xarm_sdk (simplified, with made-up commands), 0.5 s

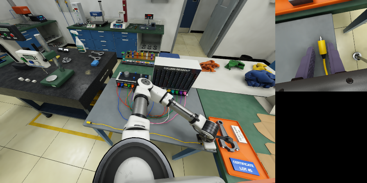R 359 -435 36, -8 -41 -91, -98 21 -1, 24. Base. Camera 249 -6 669, 67 -5 -74, -8 -100 0
arm.set_servo_cartesian([359.2, -435.3, 36.4, -179.6, -24.8, -102.4])
arm.set_gripper_position(188)
base.move(0.0, 0.0, 0.0)

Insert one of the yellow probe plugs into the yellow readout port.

arm.set_servo_cartesian([357.9, -437.8, 15.0, -179.6, -24.8, -105.4])
base.move(0.2, -0.1, 0.0)
